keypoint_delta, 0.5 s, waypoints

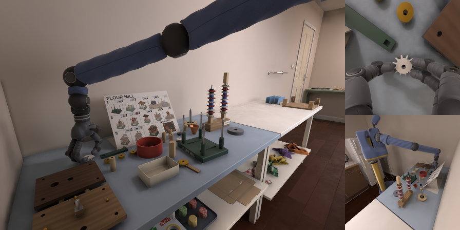R -391 367 647, 0 100 0, -32 0 -95, 36, tips 0 -30 159, 15 29 160, -15 29 160. Base. Camera 376, 0 25 97, 100 1 0

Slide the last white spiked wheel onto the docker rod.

R524459506495500486503500514t500503499i500498499m500498499 B500500500
